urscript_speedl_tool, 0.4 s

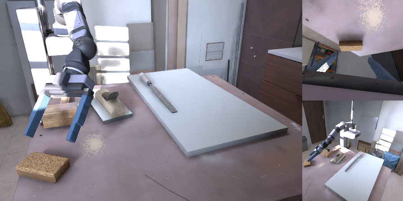R -257 313 469, -20 62 -76, 93 -13 -35, 128. Camera 402, 0 43 90, 100 1 0

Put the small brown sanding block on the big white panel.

speedl(in_tool([0.017, -0.017, 0.061, -0.01, -0.11, -0.34]), a=5)
rq_move(0)
